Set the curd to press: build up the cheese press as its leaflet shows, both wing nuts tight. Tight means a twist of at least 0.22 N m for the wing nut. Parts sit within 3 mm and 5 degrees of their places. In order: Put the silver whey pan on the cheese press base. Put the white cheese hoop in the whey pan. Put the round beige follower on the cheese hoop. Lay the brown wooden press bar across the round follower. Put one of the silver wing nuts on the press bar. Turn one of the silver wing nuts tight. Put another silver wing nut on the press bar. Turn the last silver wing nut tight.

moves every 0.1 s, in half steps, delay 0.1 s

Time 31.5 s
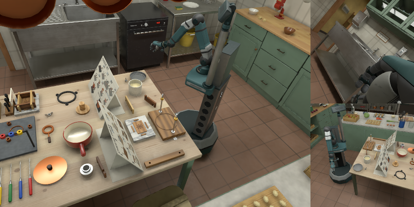C543 R515768739465590526428456554016t515531624i522562625m504562625e599662681

R495498455500492500500
R493496426500486500500
R491494409500482500500
R488494397500480500500
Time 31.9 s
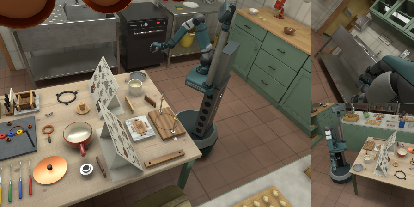C543 R514767730464590524425456550016t515531624i522562625m504562625e600661678

R488494392500478500500
R489494389498478501500
R488494388498476501500
R488494388497476499500
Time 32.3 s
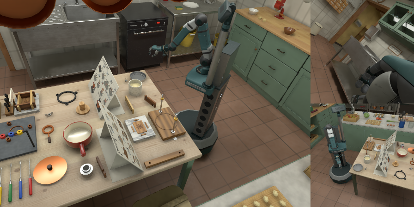C543 R512766709460590519419456538016t515531624i522562625m504562625e602658671

R486494389499476498500
R486494389500474500500
R487494386498474501500
R487494386498474501500
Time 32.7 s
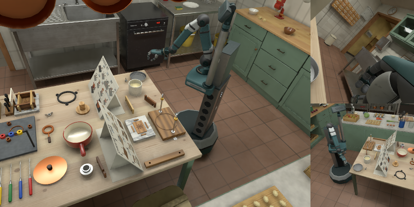C543 R510765688458590512413456524016t515531624i522562625m504562625e605657665

R488494388498474501500
R488494392498476501500
R489494403497478499500
R490496425499482498500
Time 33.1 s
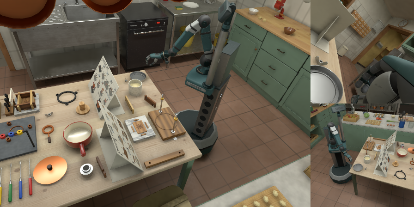C543 R508764666456590504411456508016t515531624i522562625m504562625e606656660

R494498448500488500500
R498500471498494501500
R499500487
hold
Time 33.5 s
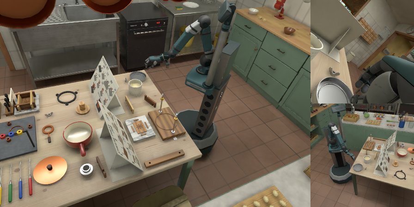C543 R506763655456590500410456501016t515531624i522562625m504562625e606656658

hold
R495522496
R491548491500498500500
R488572491
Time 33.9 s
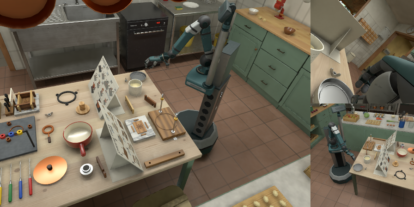C543 R506764654456590500410456501016t515531624i522562625m504562625e604657658

R488582491500498500500
R494584494
R498580497
R500564500
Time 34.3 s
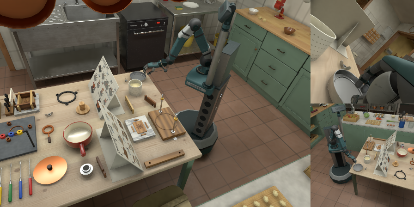C543 R504780652457590499410457499016t515531624i522562625m504562625e587664657

R500546500
R500524500
hold
hold
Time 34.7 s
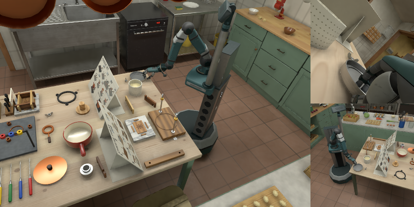C543 R504791652456590499410456499016t515531624i522562625m504562625e577671657

Rt500503500i499496500m500495500
hold
Rt500503501i500495500m500495500
Rt500503501i500495500m500495500
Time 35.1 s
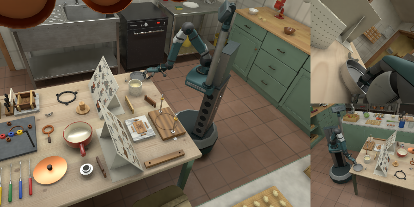C543 R504791652456590499410456499010t515534624i521559625m504558625e577671657

Rt500504500i500499500m500495500
Rt500506500m500495500
Rt500506500i500501500m500496500
Rt500505500i500501500m500499500
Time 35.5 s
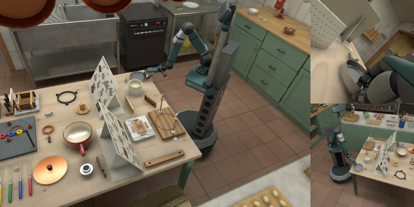C543 R504791652456590499410456499002t515538625i521558626m504553626e577671657

Rt500504499i500497499m500498499
Rt501510495i500491497m501495497
Rt502517492i499487495m501492495
R500496500t502518492i499487495m501492496
R502476499
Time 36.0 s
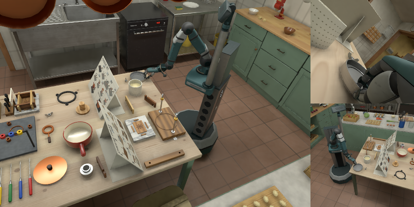C543 R504791652457590499410457499000t515541624i521556625m504552625e577671657

R503448496500498500500
R502418492
R502396487501496502500
R503386480501496502500
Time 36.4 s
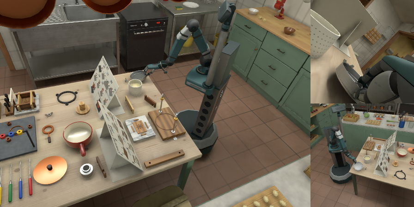C543 R504779651457590499410457498000t516541624i521556625m505553626e586665657

R507386471500494500500m500490494
R509394454500490500500
R511404437499486503500
R513426417499480503500
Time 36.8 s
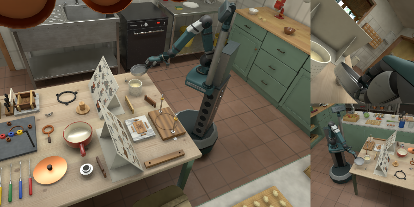C543 R506757644457590496410457493000t515542624i521556625m504553626e608655656

R516450402499476503500
R518472389498474505500
R520488384497474506500
R521494381497474506500
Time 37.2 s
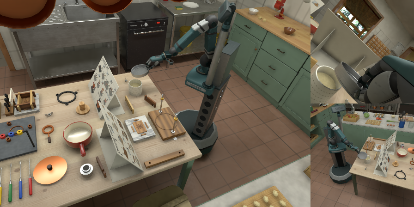C543 R509748624456589489413455479000t515542624i521556625m504553626e618653655

R521494381497474506500
R521492381497474506500
R521488381496474505500
R521484381496474505500
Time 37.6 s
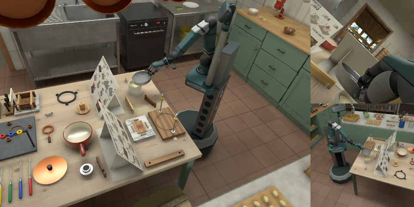C543 R512746601456588480420452464000t515542624i521556625m504553626e616654652

R521482381496476505500
R519480382496476505500
R519478382497478504500
R519476382497478504500
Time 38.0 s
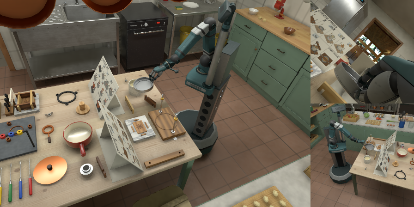C543 R516742578458586472428450452000t515542624i521556625m504553626e614655647

R520474384496480505500
R523474384496480505500
R524476383496480505500
R527482384495480503500
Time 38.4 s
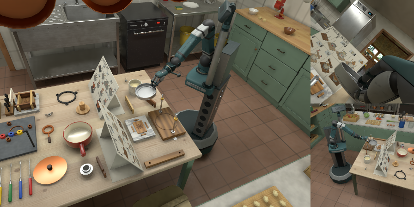C543 R520737554461585465436448443000t515542624i521556625m504553626e610657641

R533488386493482504500
R543500392493482504500
R553516402494482506500
R567542426492482507500
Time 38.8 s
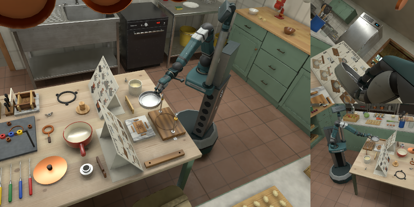C543 R527736532465584458445445437000t515542624i521556625m504553626e607660632

R576566456492484507500
R579582490493488504500t502516494m501489494
R574588514493490504500
R571590529495492503500
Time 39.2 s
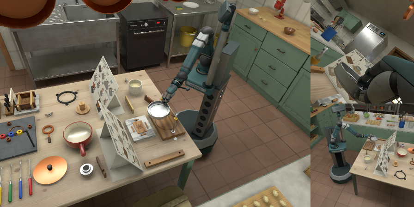C543 R541749525466581452453441434000t515541624i521556625m504553626e606663625

R567590534497494502500
R563584536498494501500
R557576532498494501500
R544558526
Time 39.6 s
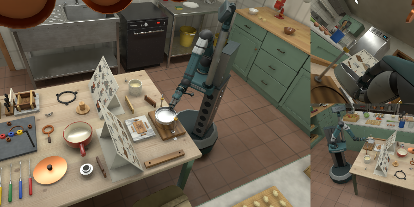C543 R554767532468579449457439433000t515541624i521556625m504552626e605666619

R529540516
R514518508500498500500
R506506503
R503498501498500501500
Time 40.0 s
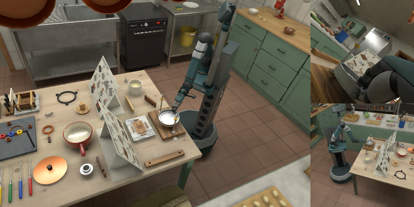C543 R559774535469579448458439432000t515541624i521556625m504552626e603669614

hold
hold
R491512505494502506500
R483528510491504509500
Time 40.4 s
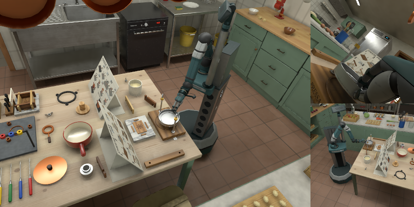C543 R560774535468579447459439433000t515541624i521556625m504552626e603669614

R483536510493502508500
R491532505496502505500
R497528504
R498524501
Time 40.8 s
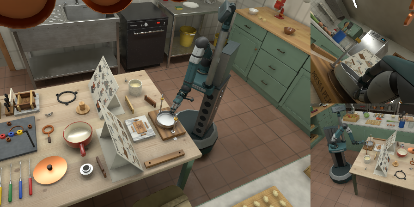C543 R557781536464575445460434436000t515541624i521556625m504552626e599675609

R500514500498500501500
hold
R501500502498500501500
hold
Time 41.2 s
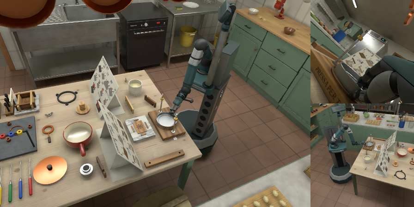C543 R557784536464575445460434436000t515541624i521556625m504552626e597678606

hold
R500500500500500500500t502512496i499491497m500491495
R500498500t501504499i500497499m500497499
Rt500499500i500501500m500501500
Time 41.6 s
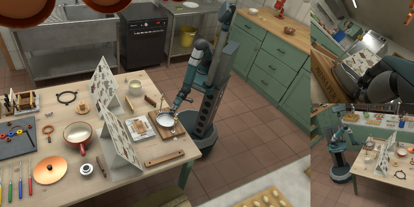C543 R557784536464575445460434436000t515541624i521557626m504553626e597678606

Rt500497500i500503500m500503500
Rt500495500i500504499m500505499
Rt500492500i500505499m501508498
Rt500491501i500504500m501507499
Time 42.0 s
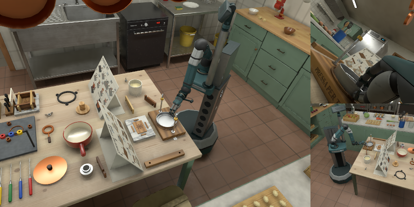C543 R556784536464575445460434436005t515539623i521560625m504557626e597678607

Rt500490501i500500501m500503500
R501496502t500490501
R501476502t500489502
R499454507m500499500
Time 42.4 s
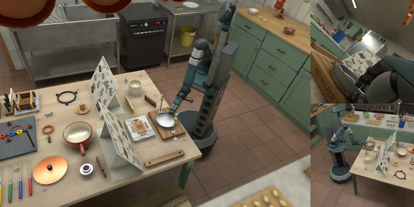C543 R556783536464575445460434436013t515534623i521562626m504562626e597678607

R491434525500504500500t500498502
R481426547502508499500t500504500
R466434571506514494500
R457448588515518490500
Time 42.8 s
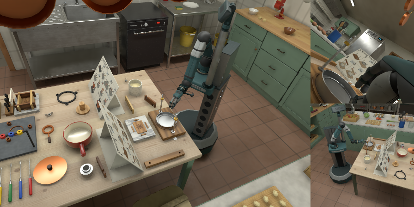C543 R554770543462576447457435437017t515530625i521561626m504561625e602669617

R445462595521522484500t500502500
R435468593522524481500
R423476588521526479500
R414480584521526479500
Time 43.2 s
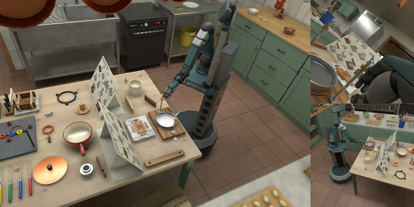C543 R543762561464586463441449438014t515532625i521561626m504561625e608659634

R407484579519526480500
R402486575517526481500
R396490572516526480500
R393492571515524478500
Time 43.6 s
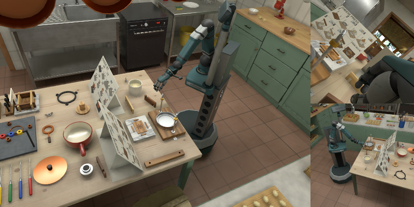C543 R525760577472594480424466445014t515533625i521561626m504561625e609657642

R392494569515524478500
R392494569514522476500
R392496569514522476500
R394498568511520475500
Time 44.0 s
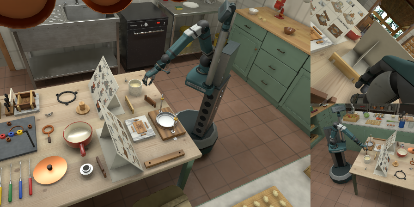C543 R505759590487599493412485456014t515533625i521561626m504561625e601659643

R398498568509518479500
R407500563507516484500
R430500551504512491500
R455500534501508497500
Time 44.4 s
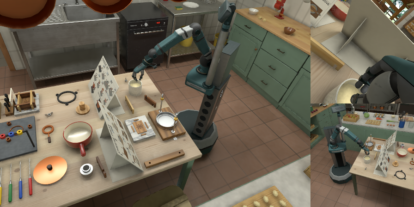C543 R486759603500600500406500467014t515533625i521561626m504561625e588665642

R478500519
R491500509
hold
hold
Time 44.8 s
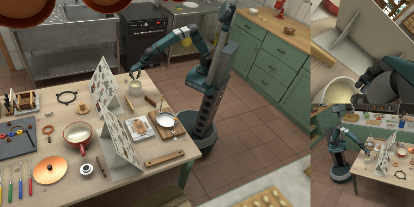C543 R482759606501600500405501469014t515533625i521561626m504561625e584668643

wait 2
Rt500498500i500504500m500501500
Rt499483502i501522500m500512501
Rt499458498i501546494m500536499
Rt500442487i500558484m500554491
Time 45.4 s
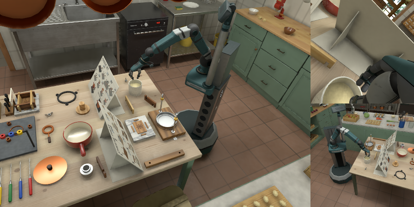C543 R482759606500600500405500469033t515523626i522574626m504568626e584668643

Rt498451483i499541485m500554483
Rt500469483i499523488
Rt501487490i500510493
Rt501495494m500506495
